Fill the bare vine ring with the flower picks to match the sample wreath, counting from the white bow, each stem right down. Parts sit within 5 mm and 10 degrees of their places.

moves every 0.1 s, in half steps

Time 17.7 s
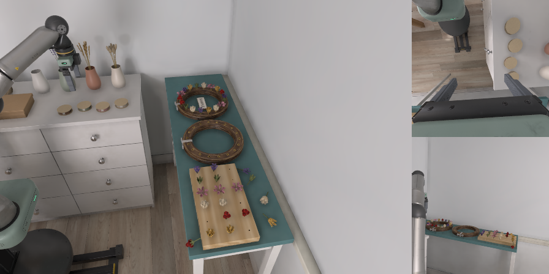C541 R370654508500600500483500599110e318640449

hold
B504500500
B514500500
B527500500
B540500500
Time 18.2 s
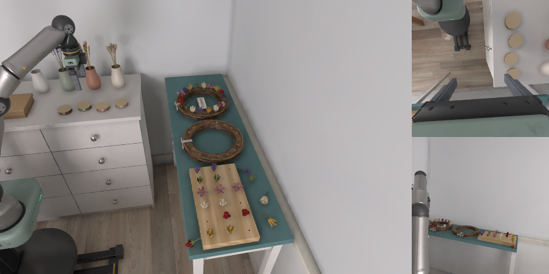C541 R378654509500600500483500599110e323640450

B549500500
B556500499
B560500499
B560501500
B557501500
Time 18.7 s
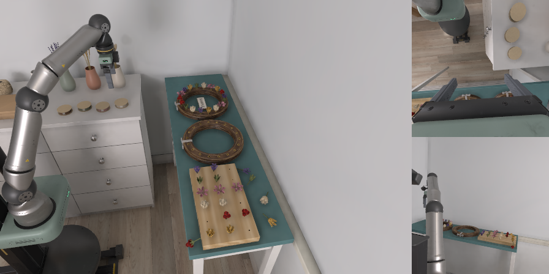C541 R410654515500600500483500599110e354640456

B552500500
B543500499
B532500500
B519500500
B507500500
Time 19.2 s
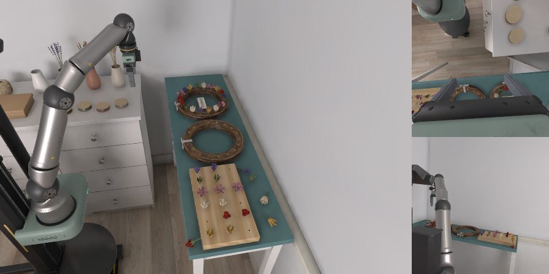C541 R428654518500600500483500599110e376640459

hold
hold
hold
hold
hold
R500492500e500492500
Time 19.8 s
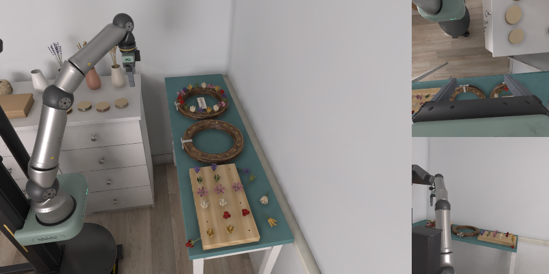C541 R428654518500600500483500599110e375640459

R500480500e500480500
R500468500e500468500
R500458500e501462502
R500450500e505464506
R500452500e505466506
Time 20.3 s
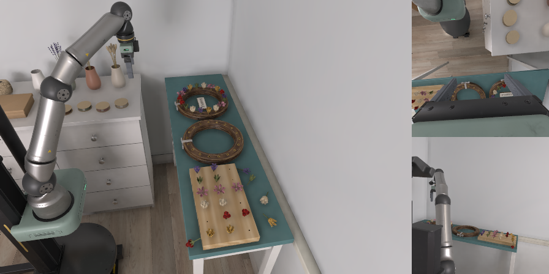C541 R428642518500600500483500599110e376632460

R500460500e501462502
R500464500e499460498
R500462500e500460500
R500460500e500462500
R500460500e501462502
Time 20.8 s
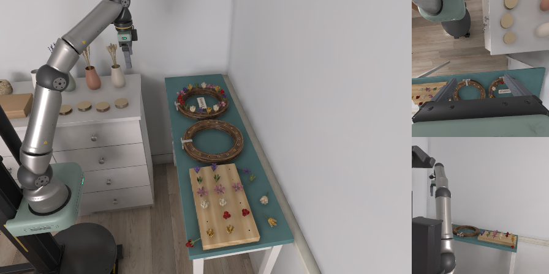C541 R428631518500600500483500599110e376621460

R502464499e499460498
R500462500e499460498
R500460500e499460498
R500460500e500460500
R500460500e500460500
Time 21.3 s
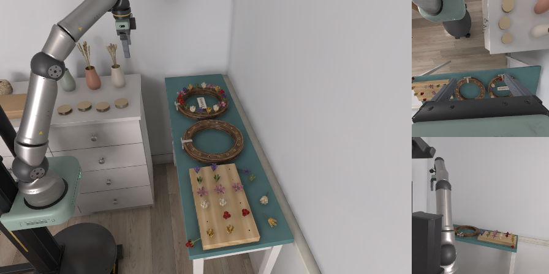C541 R428620518500600500483500599110e376610460

R500464500e499458498
R500472500e494454492
R500482500e492466493
hold
hold
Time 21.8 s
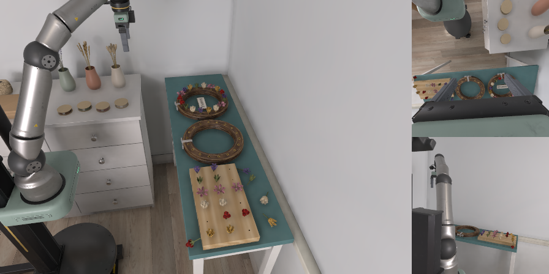C541 R428615518500600500483500599110e375601459

hold
hold
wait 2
R504504500
R514510497499502498500
R529518495496504496500
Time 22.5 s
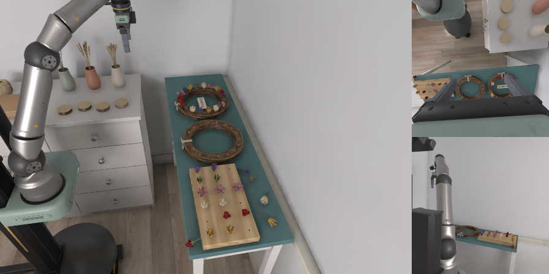C541 R430616517501600500484500599110e376601459

R543526492495506494500
R555534489493508490500
R566540481492508488500
R577548475489510487500e512510514
R588558466484512486500e513514518
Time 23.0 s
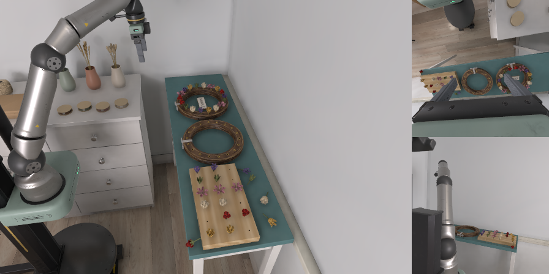C541 R446627513509599492492509599110e379604462

R592564457480510483500e517514516
R602570441478510482500e520518517
R605576428473512482500e521520521
R604580413467512483500e523524524
R601580397463510483500e525528528
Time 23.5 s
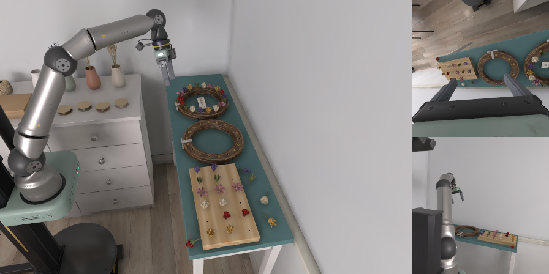C541 R471645498521593470504530595110e386609467

R596578383456508484500e524532531
R591570368452506484500e525536532
R580556356448504485500e523538533
R569540346445502489500e524542535
R559522344443498493500e522544536
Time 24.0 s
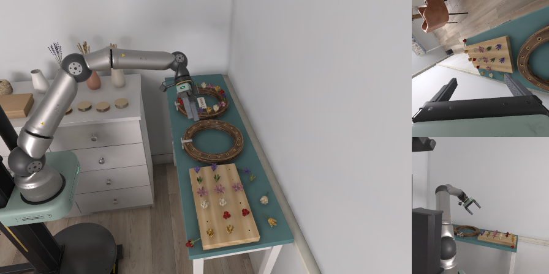C541 R496664462529567432516567573110e393620476

R547504343441494498500e519546538
R533488354442488504500e511546541
R522478378446482513500e502544544
R511474405453474523500e490540547
R506474439462464528500e473532549
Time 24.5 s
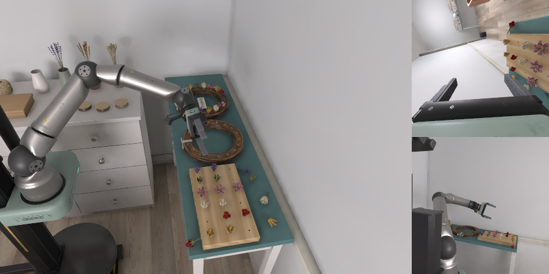C541 R506662420538524411502596527110e396632487

R505470473470458530500e463524547
R505466502474454528500e457518544
R510456524473450522500e452512539
R512442543469448518500e452510535
R513430558463446511500e455510531
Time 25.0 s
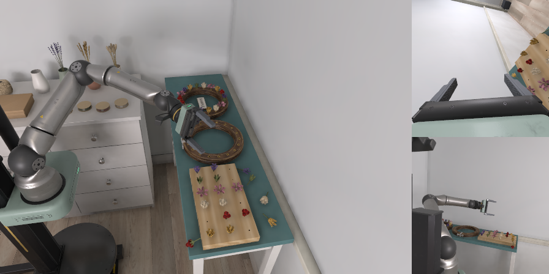C541 R509651422570514430473596493110e384636498

R509420573461446506500
R505414587457446503500e459510525
R500412596453446499500e464512522
R493414604449448496500e468514520
R485422605447450497500e473514518
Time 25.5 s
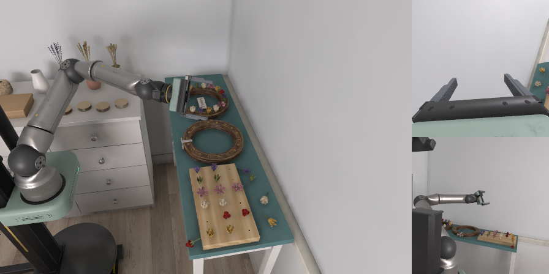C541 R510629443595496468485583447110e373638504

R480434604447452497500e482514513
R477454598448454499500e490516512
R480476590449458505500e502516508
R486500576448462512500e513516505
R492528560449466519500e527516500
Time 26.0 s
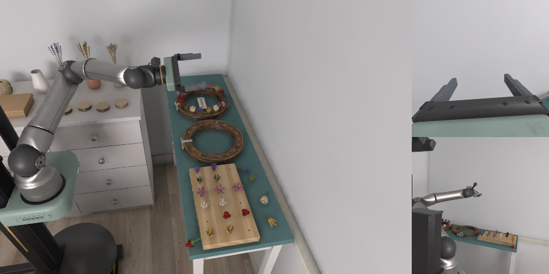C541 R504617473598496518518542411110e371642507

R496552538453470527500e534514497
R497568517457476535500e541514493
R498576496461484539500e544514489
R496578482467490541500e545512487
R492574470470494539500e542510486
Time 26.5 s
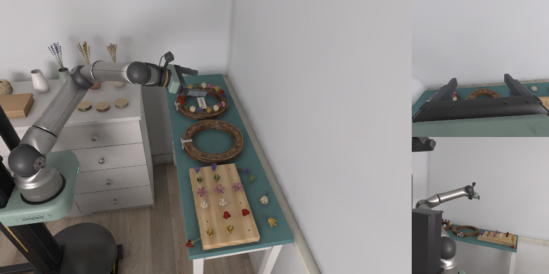C541 R502633477589533531528514405110e381646505

R488568466474496537500e538508486
R484560463480500537500e534510488
R482552464483502533500e531508487
R483542466486504529500e526508489
R482534469488504526500e522504489
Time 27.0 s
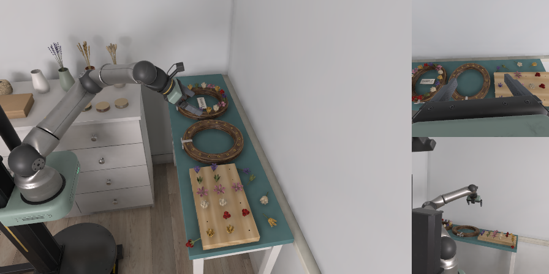C541 R498650467572566522527503404110e390649502

R484526472490504521500e518504491
R487520478492504515500e514504493
R490514485495502512500e511504495
R494508492497500508500
R496504497
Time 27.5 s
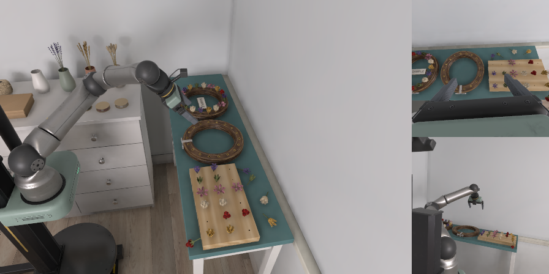C541 R494656461560579514523500403110e394650500

hold
R500500500
hold
R502500499500502500460
R510500488500502500460
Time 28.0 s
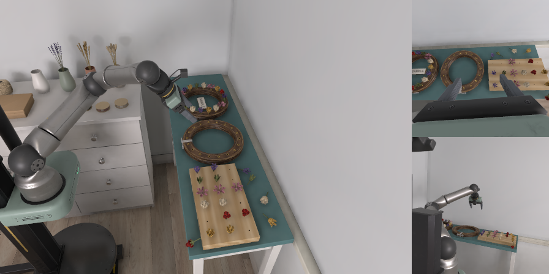C541 R495656461560579514523500403074e394650500

R520500472501504497460
R534500452501508497468
R549500436501512497500e550500462
R559500422500514496500e559502453
R563500415500514496500e560500446
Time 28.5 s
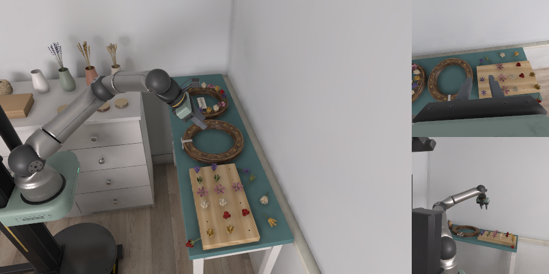C541 R507656444563577508513500401038e404650492

R564498413502514495500e559498439
R565500410501514493500e557502439
R566500412499514494500
R566500412500516496500
R566500412500516496500
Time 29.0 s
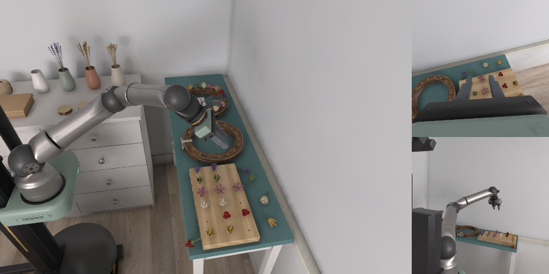C541 R525656419567575499499500400038e420649473

R564498413499514494500
R566502412499514494500e543512416
R564506413499514494500e542516413
R559526424499514494500e533522428
R546550439500512496500e525532452
